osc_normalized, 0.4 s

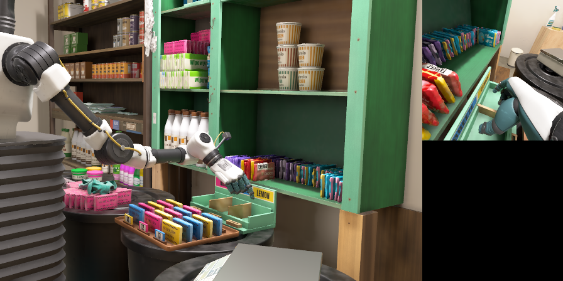R 623 -473 738, 46 -11 -88, -21 -98 1, 54, tips 15 0 125, 15 93 126, 6 44 74, -10 40 66, -21 39 59. Base. Camera -635 -1417 1087, 75 65 -11, 66 -75 2

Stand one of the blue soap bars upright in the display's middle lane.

[-0.292, 0.232, -0.006, -0.105, 0.031, 0.401, 0.38, 0.000, 0.074, 0.001, 0.001, -0.094, 0.000, 0.000, 0.000, 0.000, 0.000, 0.000, 0.000, 0.000, 0.000, 0.000, 0.000, 0.000, 0.000]
